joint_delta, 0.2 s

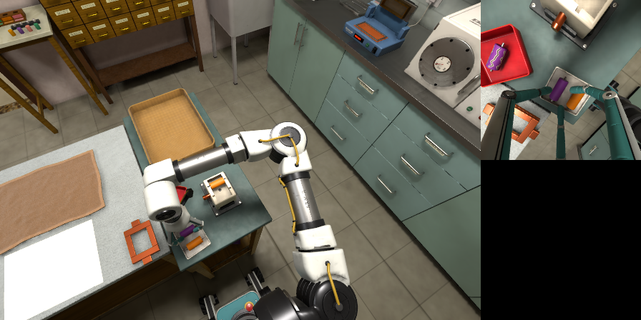R joints 111 20 -93 107 -78 88 78, 415 50 56, 0 0 -100, -99 -14 0, 43, tips 0 -28 200, 25 14 200, -24 14 200. Torso joints 248. Camera 154 -34 895, 45 -22 -87, -44 -90 0

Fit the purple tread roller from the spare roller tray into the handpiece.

R493500493506486493500499t500500500i500500500m500500500
